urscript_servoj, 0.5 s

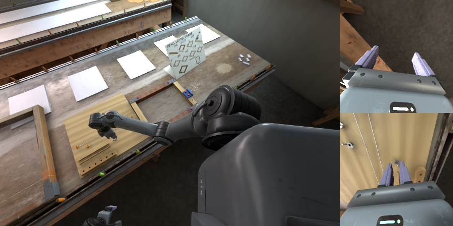R joints 26 4 10 66 -26 -93 -32, 568 -306 863, 0 0 -100, -73 68 0, 20. L joints 9 -2 -15 77 -7 -86 22, 464 128 783, 0 0 -100, 0 100 0, 94. Torso joints 537. Base. Head -83 60. Camera 168 -66 1654, 6 -49 -87, -99 -12 0
servoj([0.4475, 0.0659, 0.1754, 1.1550, -0.4549, -1.6152, -0.5543]) # right
rq_move(200) # right
servoj([0.1484, -0.0292, -0.2589, 1.3458, -0.1223, -1.4957, 0.3822]) # left
rq_move(0) # left
set_torso([0.537])
set_base([0.000, 0.000, 0.0000])
set_head([-1.4509, 1.0516])

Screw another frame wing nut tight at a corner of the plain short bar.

servoj([0.4908, 0.0895, 0.1206, 1.0352, -0.4693, -1.5265, -0.6005]) # right
servoj([0.1488, -0.0298, -0.2573, 1.3453, -0.1229, -1.4963, 0.3813]) # left
